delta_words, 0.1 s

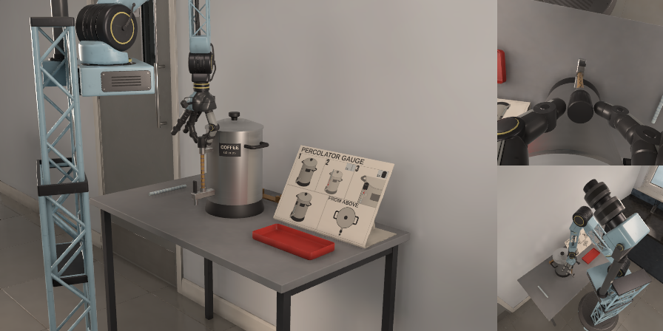R -172 449 2216, 0 100 0, -75 0 66, 38, tips 0 -32 176, 30 123 159, 0 30 178, -30 122 159. Base. Camera 1519, 0 24 97, 100 0 0

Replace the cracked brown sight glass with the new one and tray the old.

R right 0 close 9t500505500i500501499m500495500r500503497 B500500500
